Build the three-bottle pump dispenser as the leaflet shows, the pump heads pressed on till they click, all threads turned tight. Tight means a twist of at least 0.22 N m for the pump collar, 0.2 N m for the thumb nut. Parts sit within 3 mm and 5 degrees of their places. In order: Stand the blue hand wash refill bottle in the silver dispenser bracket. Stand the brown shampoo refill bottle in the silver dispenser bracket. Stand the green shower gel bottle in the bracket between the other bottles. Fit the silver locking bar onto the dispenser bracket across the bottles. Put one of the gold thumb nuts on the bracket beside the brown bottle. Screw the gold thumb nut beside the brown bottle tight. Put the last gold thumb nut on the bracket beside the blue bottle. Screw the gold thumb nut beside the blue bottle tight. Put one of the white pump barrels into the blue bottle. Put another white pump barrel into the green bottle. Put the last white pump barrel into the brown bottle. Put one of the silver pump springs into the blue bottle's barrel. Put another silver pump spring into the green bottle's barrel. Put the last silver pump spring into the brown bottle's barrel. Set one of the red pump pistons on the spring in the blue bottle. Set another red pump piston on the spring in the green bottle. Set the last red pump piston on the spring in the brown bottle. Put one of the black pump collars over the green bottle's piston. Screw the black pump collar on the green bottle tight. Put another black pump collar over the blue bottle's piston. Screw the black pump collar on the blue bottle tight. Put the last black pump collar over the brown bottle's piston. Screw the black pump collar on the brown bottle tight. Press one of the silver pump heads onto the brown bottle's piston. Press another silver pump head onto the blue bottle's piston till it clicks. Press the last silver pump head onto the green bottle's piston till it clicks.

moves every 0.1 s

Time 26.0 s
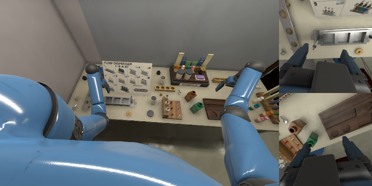C558 R650661352500600500595500469094e601613289 L428680368500600500595500469094e445647294 E518558

hold
B502501501
B506505505
B511511511
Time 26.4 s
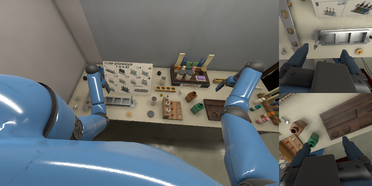C558 R650661352500600500595500469094e601613289 L427680368500600501595501469094e445647295 E518558

B516517516
B521521520
B525525524
R498500502 B528528527
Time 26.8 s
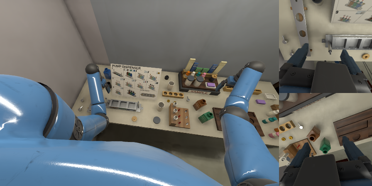C558 R650661352500600500595500469094e603613286 L428680368500600500595500469094e447647292 E518558

B530530528
B530530528
B529529529
B528528528
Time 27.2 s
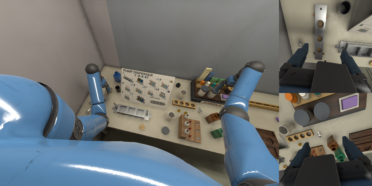C558 R650661351500600500595500469094e603613285 L428680368500600500595500469094e447647292 E518558

B526526526
B523523522
B520519518
B515515514
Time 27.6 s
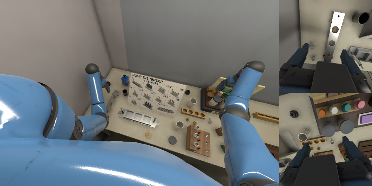C559 R650661351500600500595500469094e603613286 L428681367500600500595500469094e447647292 E518558

B509509509
B504504504
hold
hold
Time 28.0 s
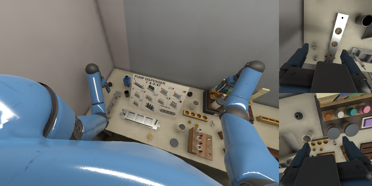C558 R650661352500600500595500469094e601613289 L428680368500600500595500469094e445647294 E518558

hold
hold
hold
hold
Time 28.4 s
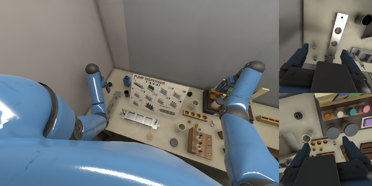C558 R650661351500600500595500469094e602613288 L428680368500600500595500469094e445647294 E518558

hold
hold
hold
L509500510502501499500
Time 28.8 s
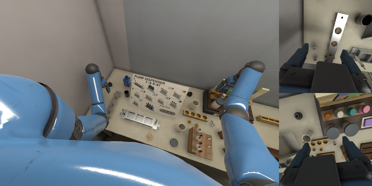C558 R650661352500600500595500469094e601613289 L428680368500600501595500469094e445647294 E518558

L519502522504502498482
L526503530505503497500
L531503534506504497500
L534502536508504497500
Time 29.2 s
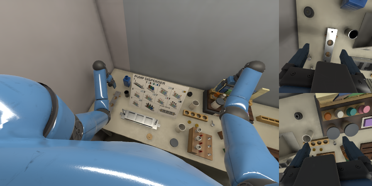C558 R650661351500600500595500469094e601613288 L441682382504600508593499464083e447645299 E518558

L535502535508504496500
L534502534508504496500
L534502535508504497500
L534502535508504497500
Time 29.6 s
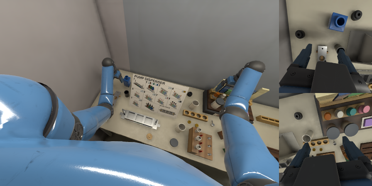C558 R650661352500600500595500469094e601613289 L456683398510598519591499458076e451641307 E518558

L533502535508504497500
L531502533507503497500
L528501529507503498500
L521500522506503498500
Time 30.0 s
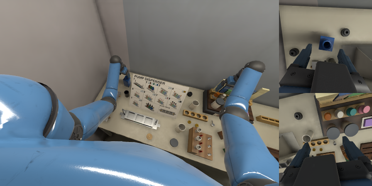C558 R650661351500600500595500469094e601613289 L469684411515595528589500454076e455636314 E518558

L514500514
L506500507502500499500
L501500502
hold
hold
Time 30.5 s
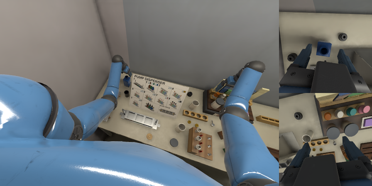C558 R650661352500600500595500469094e601613289 L472684414516594530588500453076e456635317 E518558

hold
hold
L498502497
L496505494500499500500
L496506494
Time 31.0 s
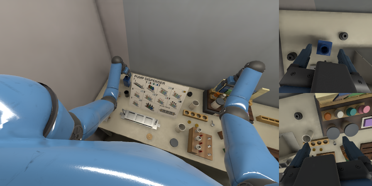C558 R650661352500600500595500469094e601613289 L471686412516594531589500454076e456636315 E518558

L497506496500499500500
L499506498
L500507499
L500512500
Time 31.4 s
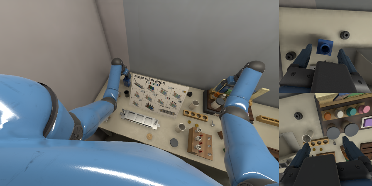C558 R650661352500600500595500469094e601613289 L470689412516594531589500455076e456637314 E518558

L500519500
L500524500
L500525500
L500519499
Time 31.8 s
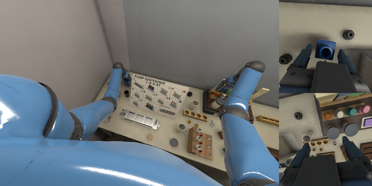C558 R650661352500600500595500469094e601613289 L470699412516594530589500455076e456636314 E518558

L500512499500500500472
L500507500
hold
hold
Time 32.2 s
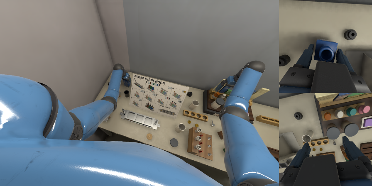C558 R650661352500600500595500469094e601613289 L470702412516594530589500455066e456636315 E518558

hold
hold
hold
L499500500500500500493
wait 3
L500485499
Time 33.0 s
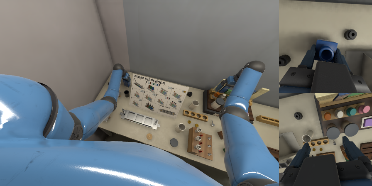C558 R650661352500600500595500469094e601613289 L470702412516594530589500455053e456636315 E518558

L500469498
L500457494500499501500
L499453488500498500500
L497453480
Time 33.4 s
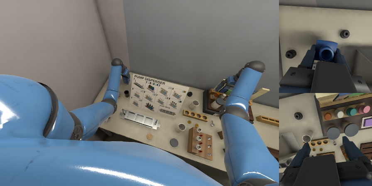C558 R650661351500600500595500469094e601613289 L470685409515594531590501456053e456638311 E518558

L495457472500499500500
L494466463499499500500
L494474457499498500500
L493483452
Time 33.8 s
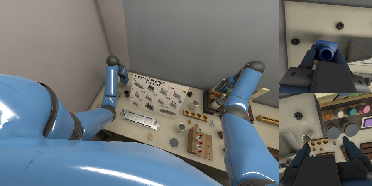C558 R650661352500600500595500469094e601613289 L467669394514594531591501458053e455644302 E518558

L493490449500499500500
L494495448499499500500
L495497448499499500500
L499498447499498500500
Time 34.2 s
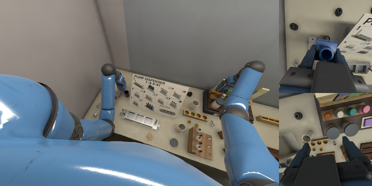C558 R650661352500600500595500469094e601613289 L465666372513594532591501460053e454650284 E518558

L505499447
L512499449500499500500
L518499451500499500500
L526499455499499500500
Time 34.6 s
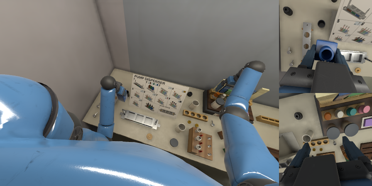C558 R650661352500600500595500469094e601613289 L469665349512594532592501462053e453653264 E518558

L532499459499498499500
L537499463
L540499467500499499500
L543500471
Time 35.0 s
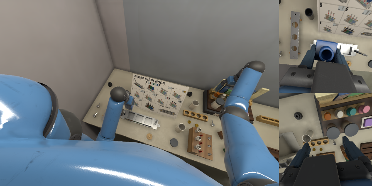C558 R650661352500600500595500469094e601613289 L484665333511594532593501464053e449653254 E518558

L546501473500499500500
L546505474499499500500
L545510475499499499500
L542519477499499499500
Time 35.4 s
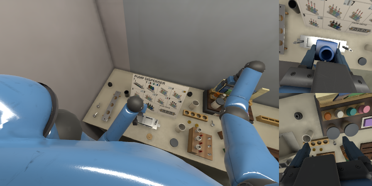C558 R650661352500600500595500469094e601613289 L504667321510594532594501466053e447653257 E518558

L538528479500499499500
L528536484500499499500
L518539489
L509533494500499500500
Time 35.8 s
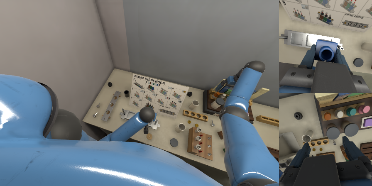C558 R650661352500600500595500469094e601613289 L516681315510594532595501468053e445653258 E518558

L504523497500499500500
L501512499
hold
hold
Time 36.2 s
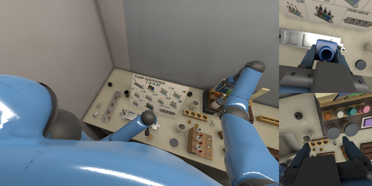C558 R650661352500600500595500469094e601613289 L517687314510594532595501468053e444653257 E518558

hold
L501502502
L502505504500500499500
L502505504
L501505502
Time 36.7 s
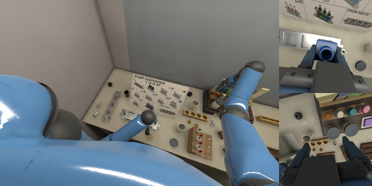C558 R650661352500600500595500469094e601613289 L518689315511594532595500468053e444653257 E518558

L500505501
L500506500
L500509500
L500513500
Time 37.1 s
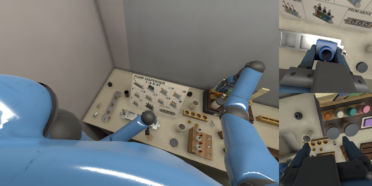C558 R650661352500600500595500469094e601613289 L518692315511594532595500468053e444653257 E518558

L499517499
L499517499
L500511500
hold
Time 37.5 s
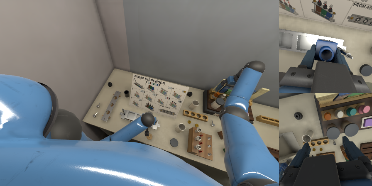C558 R650661352500600500595500469094e601613289 L518699315511594532595500468053e443652256 E518558

hold
hold
L500501500500499500510
L500501500500499500508
hold
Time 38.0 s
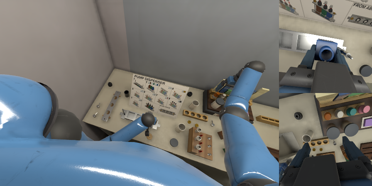C558 R650661352500600500595500469094e601613289 L518699315510594533595500469053e443652256 E518558

hold
hold
hold
R501502493500498500500 L500491499
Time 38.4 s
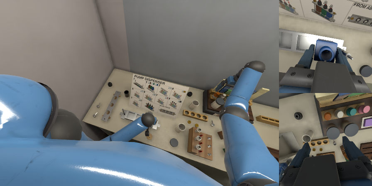C558 R650661352500600500595500469094e601613289 L518699315510594533595500469061e443652256 E518558

R503507480500496500500 L500477499500501500500
R506513467500493500482 L500463502501501499500
R508516457500491500500 L498454507504500499500
R509518453500490500500 L496451515506499499500
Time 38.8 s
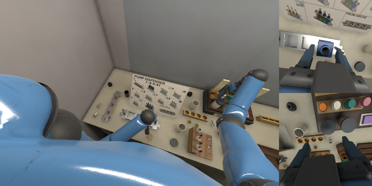C558 R652666339500600500598500479086e600623280 L518684317512593535595500468061e445653257 E518558

R509519452500490500500 L494453524506499498500
R509519452500490500500 L491460532506499498500
R508518453499490500500 L488467539506499499500
R508518453499490500500 L486472544506499499500
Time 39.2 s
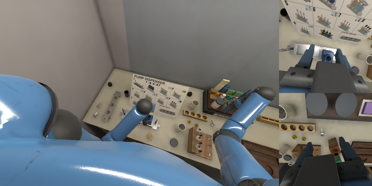C558 R656674318500600500600500494076e597634266 L514666330514589543595500470061e451653261 E518558

R509519453500490500500 L485476547506499499500
R509518454500490500500 L482479546506499499500
R508517457499491500500 L478479544506499498500
R506514464499492500500 L473479541506500498500
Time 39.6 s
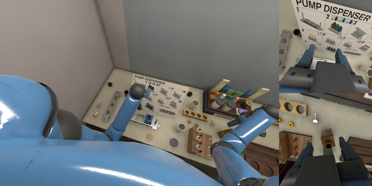C558 R660682297500600500600500510076e594640254 L506656350516585551596500471061e457653269 E518558

R505509474500494500500 L469479538507499498500
R503505485500497500500 L465479535507499498500
R501502494 L462479532506499499500
L461479530506499499500
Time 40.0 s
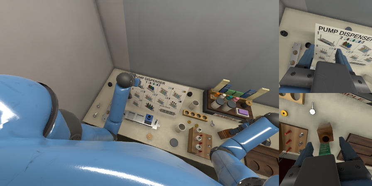C558 R661685290500600500599500515076e593642251 L491647366518579558596500471061e458652275 E518558

L460479527506499498500
L459480524506499498500
L460481522506499499500
L466485518505499499500
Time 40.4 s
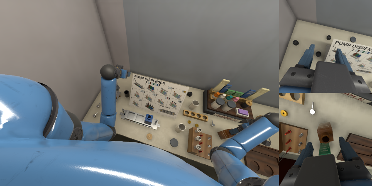C558 R661685290500600500599500515076e593642251 L473638377519573565596500472061e455651282 E518558

L475489513504499499500
L486493507
L495497503
hold
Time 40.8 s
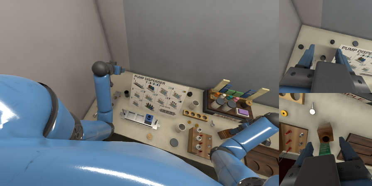C558 R661685290500600500599500515076e594642251 L466635381520571568596499473061e453650285 E518558

L500500499
hold
R499504500
R500512500500498500500
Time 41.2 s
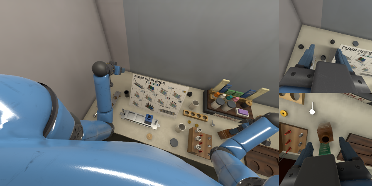C558 R661686290500600500599500515076e593642251 L466635381519571568596500473061e453650285 E518558

R500519500
R501521500
R500522500
R500524500
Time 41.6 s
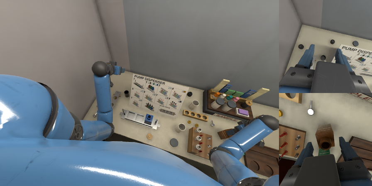C558 R661695290500600500599500517076e592642250 L466635381519571568596500473061e453650285 E518558

R500523500
R500516500500500499500
R500509500500500499472
R500504500
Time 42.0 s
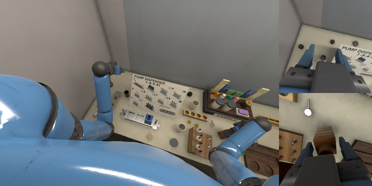C558 R662703290500600500599500517076e592643250 L466635381519571568596500473061e453650285 E518558

R500501500
hold
hold
hold
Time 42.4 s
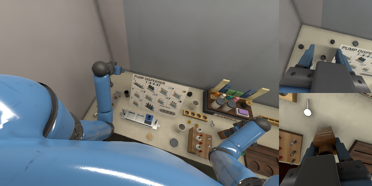C558 R662703290500600500599500517054e592643250 L466635381519571568596500473061e453650285 E518558

hold
R500500500500500500492
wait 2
R495488502501501500500
R489475504502502500500
R477471509504505499500
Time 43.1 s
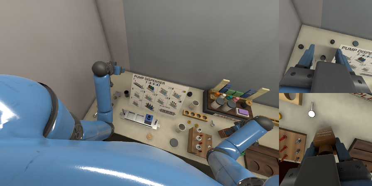C558 R658696291501600502599499514054e590644249 L465635381519571568596500473061e453650285 E518558

R466471513506507499500
R460473515506507499500
R458475517506507499500
R458476517507507499500
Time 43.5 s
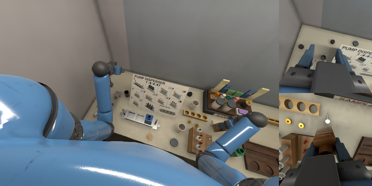C558 R641684298504599511600495503054e579648246 L466635381519571568596500473061e453650285 E518558

R458477517507507500500
R457478517507507500500
R457478517507507500500
R457477517507507500500
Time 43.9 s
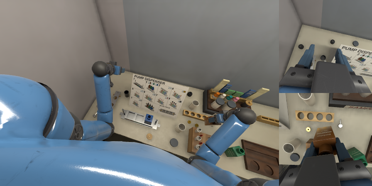C558 R622674305507597521599494492054e568651242 L466635381519571568596500473061e453650285 E518558

R457477517507507500500
R457478517507507501500
R458478517508507501500
R458477517508506501500
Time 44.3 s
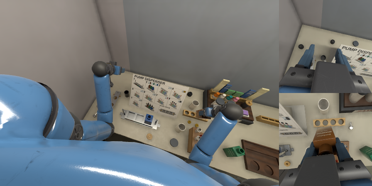C558 R603664313510595531598496480054e562652239 L466635381519571568596500473061e453650285 E518558

R458477517507506501500
R460479516507506501500
R464481515507506501500
R473485511505504501500
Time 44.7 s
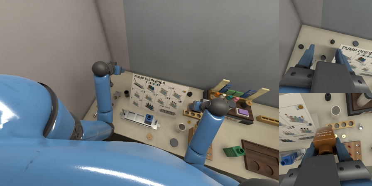C558 R587656320512591539596499471054e559653238 L466635381519571568596500473061e453650285 E518558

R482490507503502501500
R491495504
hold
hold
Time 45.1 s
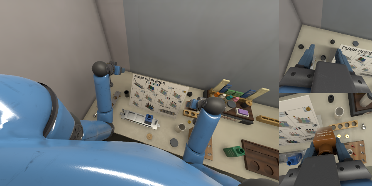C558 R583654321512591541595500470054e558653239 L466635381519571568596500473061e453650285 E518558

hold
R500499500
B494504500
B483510500
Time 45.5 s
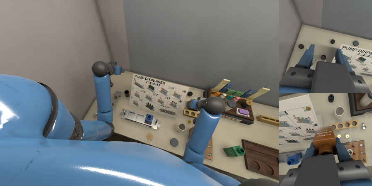C559 R583654321512591540596501470054e558652239 L465635381519571568596500473061e453650285 E518558

B472517500
B464522500
R495496494501501499500 B461524500
B463522500
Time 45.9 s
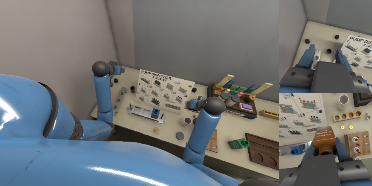C558 R584654321513590541595500470054e561653241 L466635381519571568596500473061e456650287 E518558

R500499500 B469518500
B479513500
B491506500
hold
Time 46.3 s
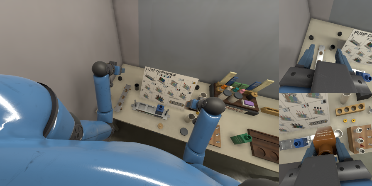C558 R584653321513590541595500470054e559653240 L466635381520571568596499473061e454650286 E518558

hold
hold
L499499499
hold
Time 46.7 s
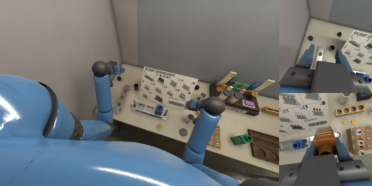C559 R583654321512591541595501470054e557652238 L465635381519571568596500473061e452650284 E518558

hold
hold
hold
hold
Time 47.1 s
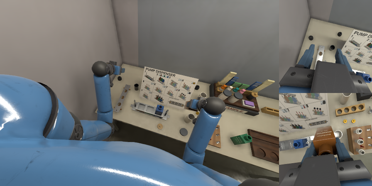C558 R583654321513590541595500470054e558653239 L466635381519571568596500473061e453650285 E518558

R490503508498500501500
R477506516497500501500
R468508524495500501500
R464510529494500502500
